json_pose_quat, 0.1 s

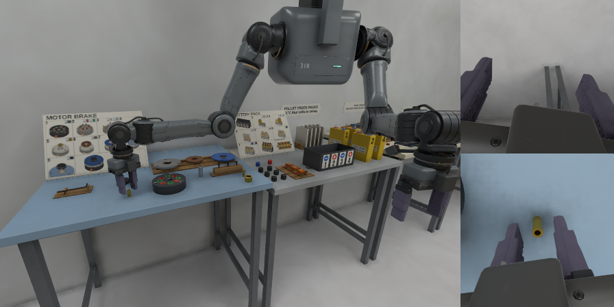R 138 -747 875, 0 0 -100, 76 -65 0, 36. L 534 25 944, 0 0 -100, 0 -100 0, 94. Base. Camera 906 -497 1238, -94 16 -31, 17 99 0
{"right": {"position": [0.138, -0.747, 0.875], "rotation": [0.001, 0.909, 0.417, -0.003], "gripper": 0.036}, "left": {"position": [0.534, 0.025, 0.944], "rotation": [0.000, 1.000, 0.000, 0.000], "gripper": 0.094}, "base": [0.000, 0.000, 0.000]}

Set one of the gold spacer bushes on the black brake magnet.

{"right": {"position": [0.138, -0.747, 0.868]}}
